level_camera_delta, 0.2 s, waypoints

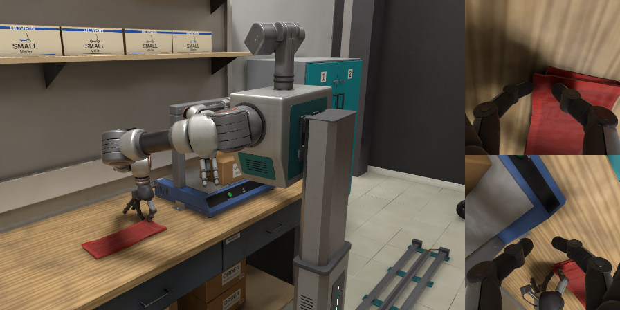R -111 499 1489, -7 97 25, 26 26 -93, 22, tips 0 -21 145, 23 102 129, 0 19 147, -23 101 131. L -356 678 1441, 2 100 -2, 81 -3 -59, 21, tips 0 20 145, 23 -102 129, 0 -19 147, -23 -103 129. Base. Camera 706, 0 27 96, 100 0 0

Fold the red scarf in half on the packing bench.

R500500500500500500499t500500500i500500500m500500500r500502498 L500506500500500500501t500500500i500500500m500500500r500500500 B500500500
